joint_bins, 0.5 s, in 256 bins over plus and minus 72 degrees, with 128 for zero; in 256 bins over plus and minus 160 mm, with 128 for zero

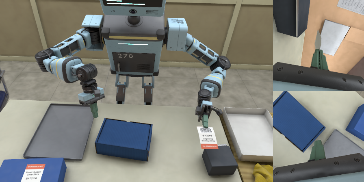R joints 110 38 -77 101 75 -84 12, 574 -153 195, 30 14 -94, 74 -66 13, 0. L joints 30 63 -23 114 141 23 10, 578 371 157, 99 -15 -4, 5 4 100, 0. Torso joints 400. Base. Camera 1314 71 934, -78 -3 -62, -5 100 1

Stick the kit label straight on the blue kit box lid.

128 128 128 128 128 128 128 3 148 108 98 143 140 154 96 0 128 128 128 128
